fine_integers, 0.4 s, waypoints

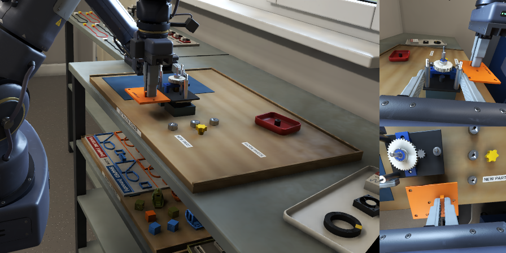R 422 34 84, 0 0 -100, -1 -100 0, 7. L 510 116 80, 0 -99 -13, -100 0 0, 65. Camera 37 -844 405, 45 80 -39, 88 -46 8
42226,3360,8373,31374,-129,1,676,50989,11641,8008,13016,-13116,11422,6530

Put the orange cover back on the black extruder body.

44906,4039,17959,31378,-126,0,13,51003,11644,7847,13042,-13146,11402,5545
